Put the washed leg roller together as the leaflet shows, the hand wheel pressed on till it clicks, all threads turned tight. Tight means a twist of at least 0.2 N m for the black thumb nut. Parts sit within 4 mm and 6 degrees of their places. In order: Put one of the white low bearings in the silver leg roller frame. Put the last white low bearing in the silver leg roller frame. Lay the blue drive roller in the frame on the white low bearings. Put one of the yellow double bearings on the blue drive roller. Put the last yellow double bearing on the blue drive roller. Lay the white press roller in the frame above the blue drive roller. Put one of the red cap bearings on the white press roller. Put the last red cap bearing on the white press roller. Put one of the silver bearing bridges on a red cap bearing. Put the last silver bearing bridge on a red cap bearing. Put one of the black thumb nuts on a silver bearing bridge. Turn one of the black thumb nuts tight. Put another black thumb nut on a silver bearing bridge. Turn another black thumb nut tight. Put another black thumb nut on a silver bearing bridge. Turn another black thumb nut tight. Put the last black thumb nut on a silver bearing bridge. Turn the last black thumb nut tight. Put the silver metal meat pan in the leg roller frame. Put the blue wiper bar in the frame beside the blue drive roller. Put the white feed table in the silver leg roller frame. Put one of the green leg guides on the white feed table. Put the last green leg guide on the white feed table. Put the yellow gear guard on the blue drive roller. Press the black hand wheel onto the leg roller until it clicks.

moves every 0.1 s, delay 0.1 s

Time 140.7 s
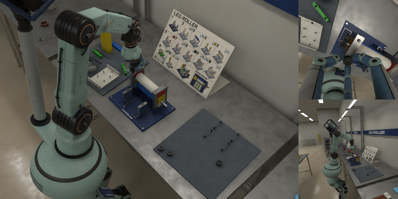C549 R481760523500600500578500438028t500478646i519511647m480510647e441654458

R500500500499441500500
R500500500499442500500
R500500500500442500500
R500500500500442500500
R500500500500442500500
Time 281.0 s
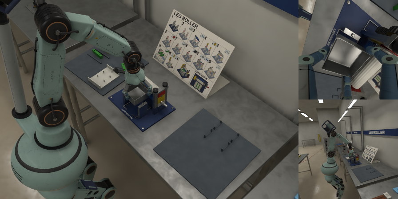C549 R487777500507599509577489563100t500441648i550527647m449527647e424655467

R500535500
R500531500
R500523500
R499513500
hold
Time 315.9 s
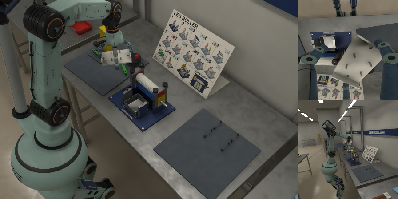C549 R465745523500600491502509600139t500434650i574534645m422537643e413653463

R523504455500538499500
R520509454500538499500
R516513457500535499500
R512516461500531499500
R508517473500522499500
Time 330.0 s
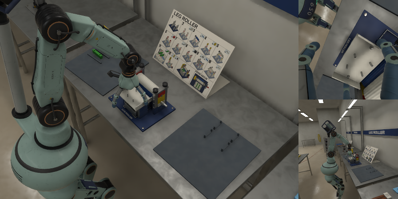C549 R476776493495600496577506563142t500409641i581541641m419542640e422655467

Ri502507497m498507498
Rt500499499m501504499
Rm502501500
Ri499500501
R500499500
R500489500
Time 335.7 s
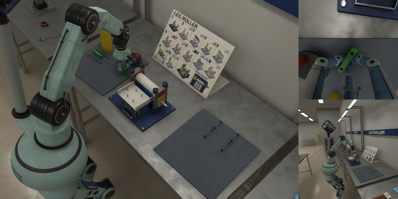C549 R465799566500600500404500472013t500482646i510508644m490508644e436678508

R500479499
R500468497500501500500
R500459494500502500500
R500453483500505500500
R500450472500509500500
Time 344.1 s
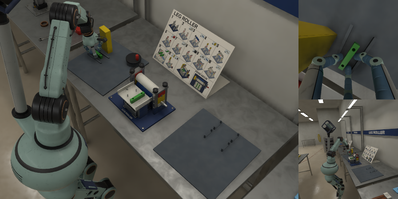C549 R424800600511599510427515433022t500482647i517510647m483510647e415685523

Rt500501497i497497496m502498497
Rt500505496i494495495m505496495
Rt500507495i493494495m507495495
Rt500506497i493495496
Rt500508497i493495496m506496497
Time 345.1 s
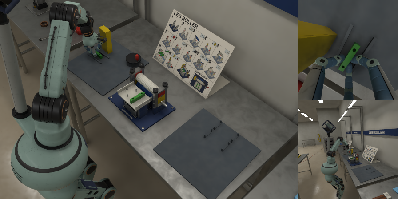C549 R424799600511599510427515433013t500483646i510508644m489508644e415685523

R502479496500502500500
R504482489500504500500
R508482477500508500500
R514477463499513500500
R519473453499516501500
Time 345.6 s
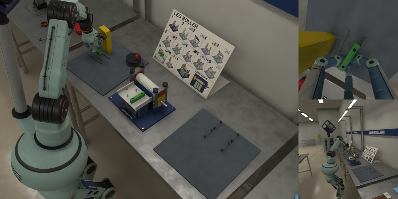C549 R426789592512599509421515440013t500483646i510508644m489508644e416675513

R521472448499519501500
R521472446499521501500
R521472446499521501500
R522472447498522501500
R524471447498523501500
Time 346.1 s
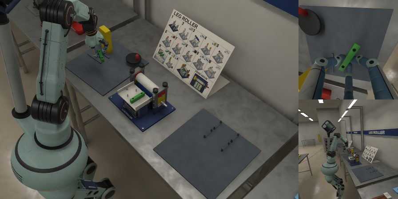C549 R437773563512599505405513473013t500483646i510508644m489508643e418660487

R525472448499524501500
R527472448499526501500
R529473448498527501500
R531475449498528501500
R535478451499529501500
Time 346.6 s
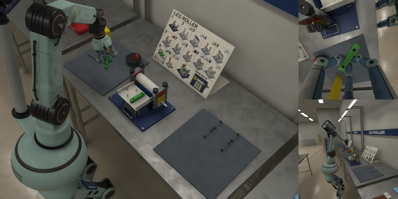C549 R452758535511599498403511520013t500483646i510508644m489508643e413653464

R541482452499530501500
R544491455499530501500
R545503460499528500500
R540517468499523500500
R531531476499517500500
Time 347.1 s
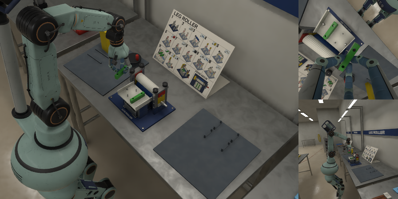C549 R473754511506600494427508567013t500483646i510508644m489508643e413652462

R521535485499510500500
R510531494499504499500
R503521498499502499500
R500510499
R501502500
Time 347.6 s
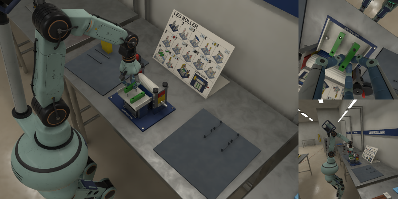C549 R481769505504600492437509577013t500483646i510508644m489508643e421655468

hold
R500500500
R500502500499500500500
R501505500497500501500
R501507501496500502500
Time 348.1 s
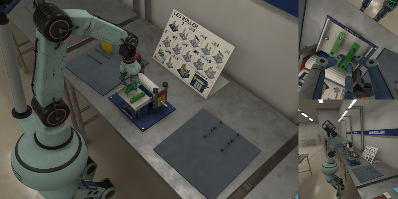C549 R481769505505599491437510577013t500483646i510508644m489508643e422655469

R501508501497499502500
R500508500498499501500
R500508500499500500500
R500509500
R500511500
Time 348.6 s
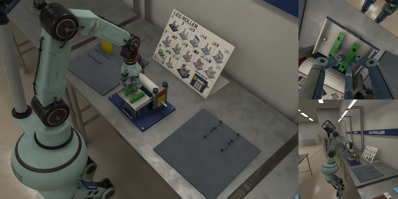C549 R481774505503599487436512576013t500483646i510508644m490508643e426657472

R500509500
hold
hold
hold
Rt500507497i496495497
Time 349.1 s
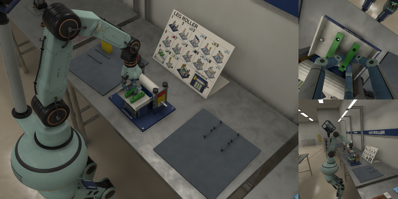C549 R481777505503599487436512576013t500483646i510508644m490508643e427657473

Rt500504498i499497498m501497499
Rt500499500i505500501m495501502
Rt500495501i510503502m491503503
Rt500495501i510503503m490503503
Ri508503502
R500498500i503501501m497501501
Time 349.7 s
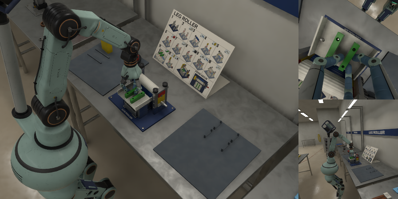C549 R481777505503599487436512576028t500478647i519511646m481511646e427657473

R500487500
R499472502500501500500t500495500i504503500m495503500
R496457508500504500500t500483500i515509500m485509500
R492449516500508500500t500472500i524514500m476514500
R486451529501513501500t500474500i523513500m477513500
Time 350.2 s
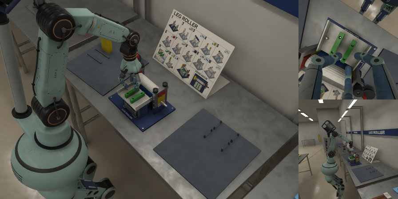C549 R480762507502599487439512579052t500465647i529517647m471517647e419654468

R481458541502518501500t500484499i515509499
R478467549502522501500m493504499
R476476552502524501500
R475483556503525500500
R474488559503526500500
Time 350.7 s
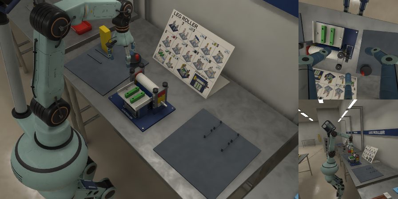C549 R469743532498599490473509596095t500444646i548528647m452527646e420655473

R474494558503527500500
R473497559503527500500
R472501559503527500500
R472504560503527499500
R473507559503527499500
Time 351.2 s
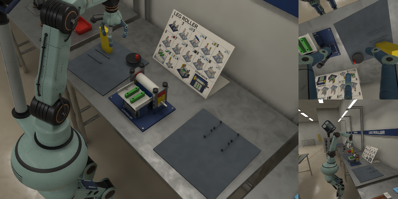C549 R454740564496600495523506597096t500444646i548528646m452528646e423662490

R473510559502527499500
R474514558502526498500
R474518557503525498500
R475523554502524498500
R479527547502521499500
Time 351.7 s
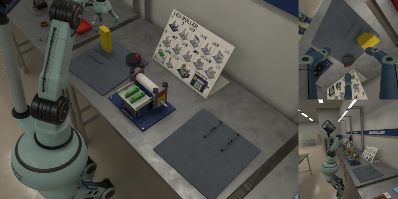C549 R440747596499600499566502575096t500444646i548528646m452528646e421678514

R486527532502514499500
R493524516501507499500
R497514506501503500500
R499505502
hold
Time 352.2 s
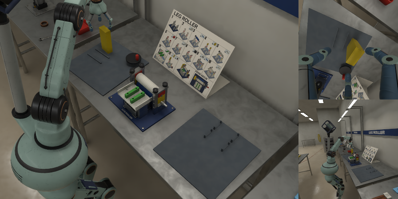C549 R435758607500600499579500561096t500444646i548528646m452528646e420685522

hold
R500513500500499500500
R500525501500498500500
R501525501
R500518500t500507500i495497500m506497500
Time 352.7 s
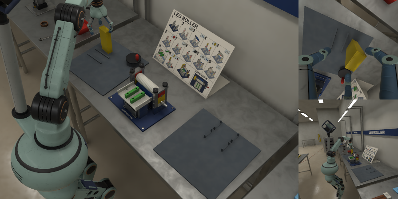C549 R435766608500600500578500563096t500444646i548528646m452528646e420687523

R500510499t500513500i490494500m511494500
Rt500512500i489494500m511494500
R500500500t500511500i490494500m510494500
Rt500499500i499499500m501500500
Rt500501499i495498499m505498499
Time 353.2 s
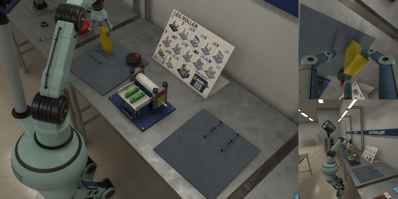C549 R435768608500600500578500563072t500459647i540522647m461521647e420687524

Rt500504499i490495498m510496498
Rt500509498i485493497m515493497
hold
Rt500504499
hold
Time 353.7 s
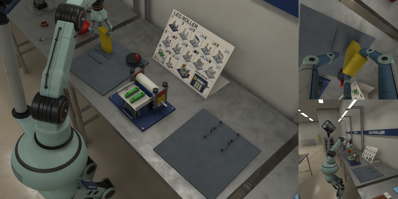C549 R435768608500600500578500563063t500466644i539518646m462517646e420687524

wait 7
R500499500
R500494500
R500489500
R500487500
R500488500
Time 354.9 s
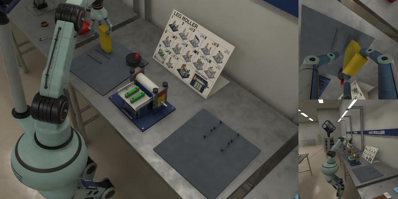C549 R435765608500600500578500563063t500466644i539518646m462517646e420686523

hold
R500498500
hold
hold
hold
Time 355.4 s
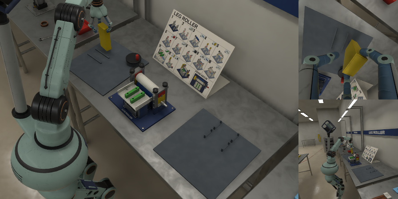C549 R435763608500600500578500563063t500466644i539518646m462517646e420686523

hold
hold
hold
hold
hold
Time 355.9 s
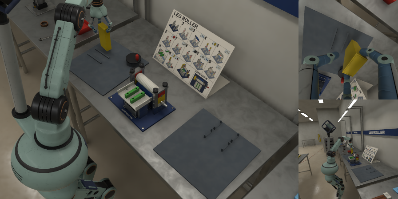C549 R435763608500600500578500563063t500466644i539518646m462517646e420686523

hold
hold
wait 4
R502494496500503500500
R506487489500507500500
R514481477500514500500
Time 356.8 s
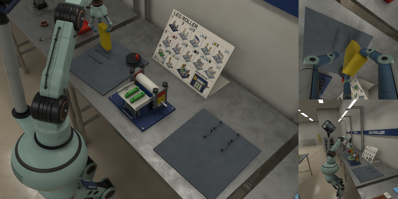C549 R436760606500600500581500559063t500466644i539518646m462517646e420684521

R522477466500522500500
R527475457500527500500
R529474452499530500500
R530473451499532500500
R530474452499532500500
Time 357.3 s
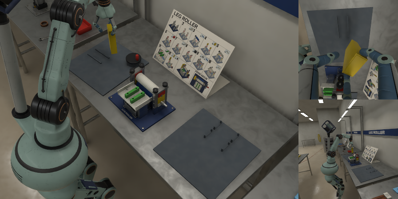C549 R451747582500600500599500511063t500466644i539518646m462517646e424668501

R531475451499532501500
R531475450499532501500
R531475450499532500500
R531476451499532500500
R531478452499531500500
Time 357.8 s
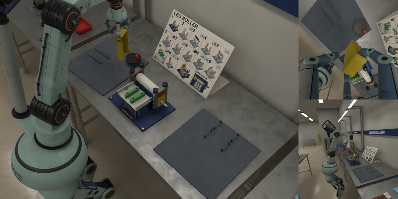C549 R467733555498600500588502452063t500466644i539518646m462517646e423658481

R529480455499529500500
R522487465499522500500
R515496477499515500500
R508512489499508500500
R503527497
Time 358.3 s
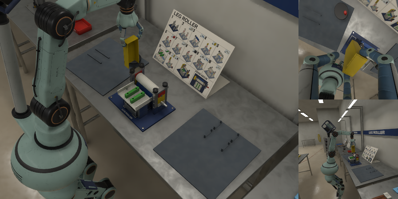C549 R478729538498600501564502423063t500466644i539518646m462517646e422656473

R500539500
R500544501
R500545501
R500544500
R500536500
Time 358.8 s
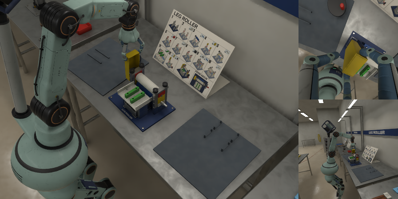C549 R478753538498600500564501423063t500466644i539518646m462517646e426658477

R500526500
R500513500
R500503500
R500500500
hold
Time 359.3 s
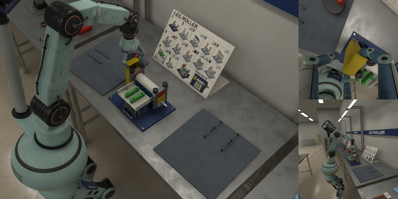C549 R478760538498600500564501423063t500466644i539518646m462517646e427659479

hold
hold
hold
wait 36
R501503499
R501506497
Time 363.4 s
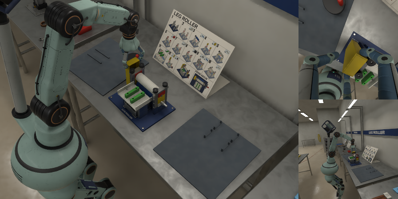C549 R478760538498600500564501423063t500466644i539518646m462517646e427659479

R501507497
R501507497
hold
R500501500500500499500
hold
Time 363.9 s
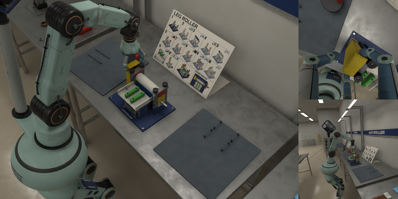C549 R478764537498600500564501423063t500466644i539518646m462517646e428659479

hold
hold
hold
hold
hold
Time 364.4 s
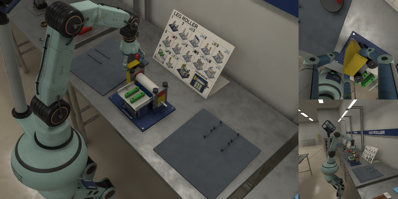C549 R478764537499600500564501423063t500466644i539518646m462517646e428659479

hold
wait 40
R500501500
R500502500
R500504500
R500506499
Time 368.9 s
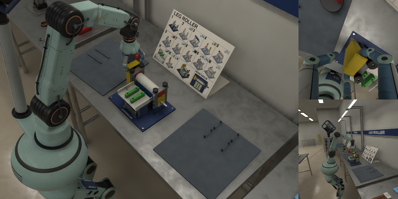C549 R478765537499600500564501423063t500466644i539518646m462517646e428659480

R500508499
R500508500
R500505500
R500501500
hold
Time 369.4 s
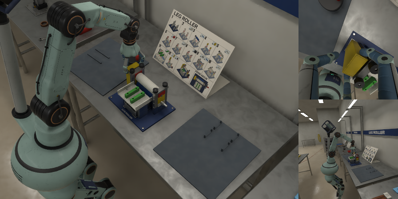C549 R478768537499600500564501423063t500466644i539517646m462517646e429660481

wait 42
Ri487496497m513496497
Rt500498500i489498498m511498498
Rt500490502i498503500m502503500
Rt500482502i507508501m492508501
Rt500482502i509509501m490509501
Ri509509500m491509500
Ri504504500m496505500
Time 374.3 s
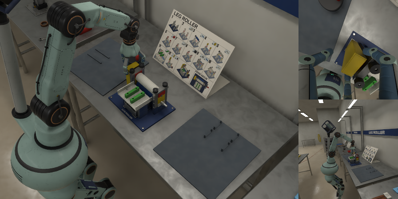C549 R478768537499600500564501423091t500446647i547526647m453525647e429660481

hold
hold
R500493500
R500481500
R500467500
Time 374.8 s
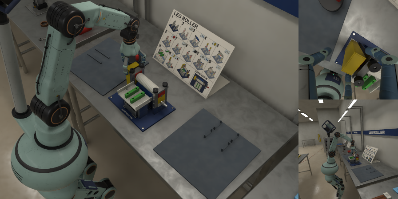C549 R478764537499600500564501423095t500445647i548528647m452528647e428659479

R499456500
R499449500
R500448499
R500457500
R500469500
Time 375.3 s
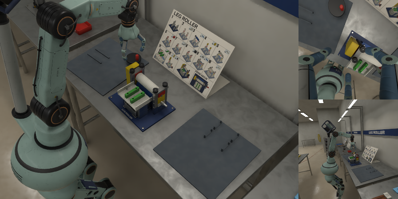C549 R478738537499600501564501423095t500445647i548528647m452528647e422656473

R500483500
hold
R500499500
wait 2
B501499500
B502495500
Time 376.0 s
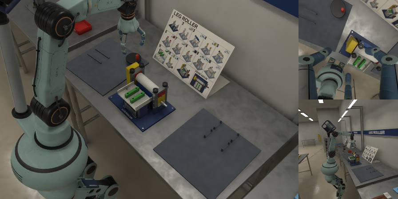C549 R478733537499600500564501423095t500445647i548528647m452528647e422656472

B504490500
B506484500
B508479500
B509475500
B511472500
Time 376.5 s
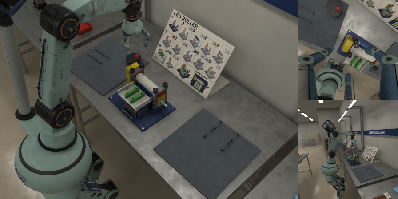C549 R485734533499600500564501423095t500445647i548528647m452528647e430656468

B512469500
B513468500
B514465500
B514464500
R501500500 B514464500
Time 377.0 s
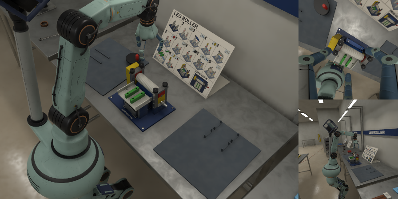C549 R502734524499600500564501423095t500445647i548528647m452528647e448656458

B514465500
B513466500
B513468500
B511471500
B510474500
